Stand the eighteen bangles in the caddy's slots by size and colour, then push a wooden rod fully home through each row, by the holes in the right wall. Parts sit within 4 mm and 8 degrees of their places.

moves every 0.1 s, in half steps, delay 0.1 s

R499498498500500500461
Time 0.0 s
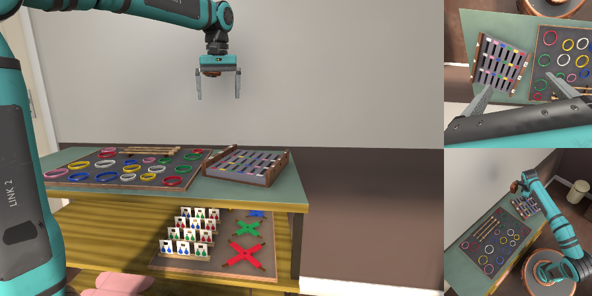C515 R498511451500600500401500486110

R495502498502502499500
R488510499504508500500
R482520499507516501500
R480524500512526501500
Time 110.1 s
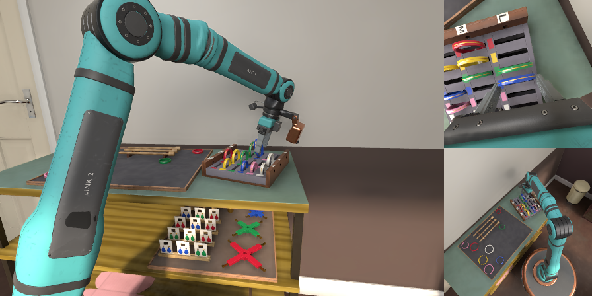C515 R536562477477597511546500589073

R506508495487500473500
R503510497489500476500
R501510497490500478500
R499508498491500480500
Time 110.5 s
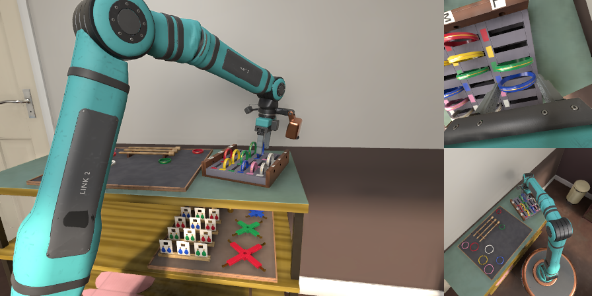C515 R538563476492600504546500589073

R499506498
hold
hold
hold
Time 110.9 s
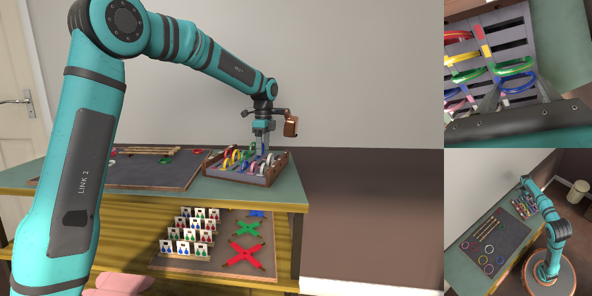C515 R538564476500600500546500589073

hold
R499496498500500500507
hold
hold
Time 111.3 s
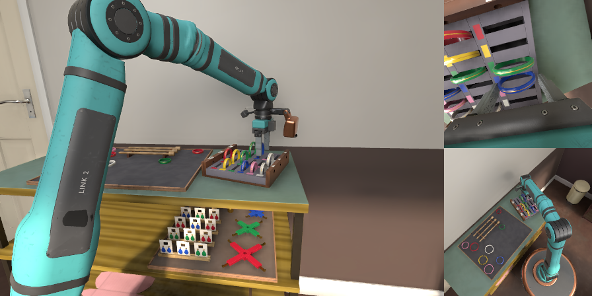C515 R538565476500600500546500589080

hold
R497490497
R497472497499500498500
R489448496497500495500
R477420497495500489500
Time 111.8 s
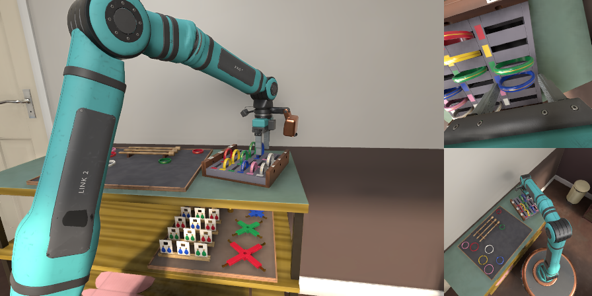C515 R538563476501600500546500589080

R453406498493500485503
R421406497492500482500
R393426497491500480500
R372452495490500478500
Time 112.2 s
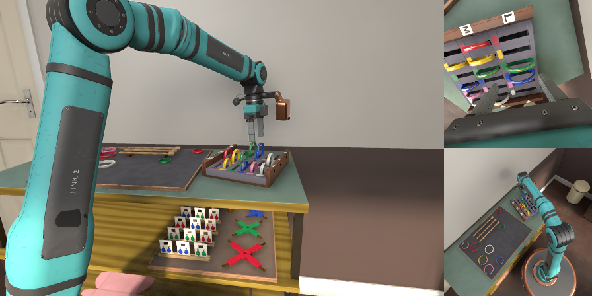C515 R530549476508600496546500589083

R361478495490500478500
R357498495489500481500
R354508494489500481500
R352514495489500481500
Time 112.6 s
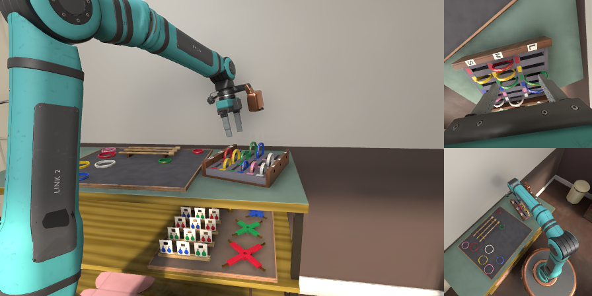C515 R509546476520597490546500589083

R352514495489500481500
R352514495491500480500
R355516496491500480500
R354516494491500480500
